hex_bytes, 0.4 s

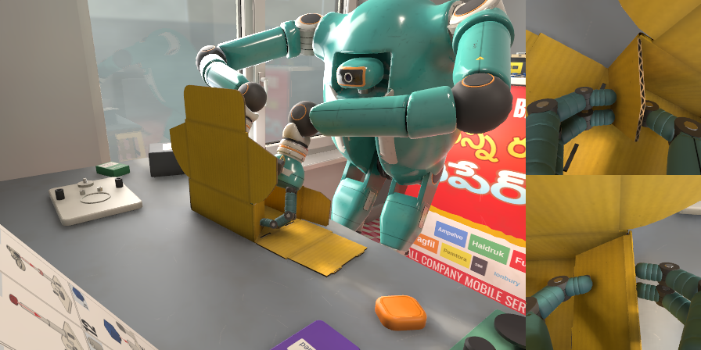R -125 288 771, -42 81 -41, -70 0 71, 41, tips 0 -30 130, 12 28 131, -12 28 131. L -4 326 643, -39 85 -34, -88 -25 40, 0, tips 0 12 129, 12 -5 130, -12 -6 130. Base. Camera 344, 0 32 95, 100 0 0

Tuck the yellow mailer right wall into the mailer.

79E8208877A58017F2C0C8008537D68007BE7E38007BD7E3800800800800800800FEC800800800800800800800800800800800800
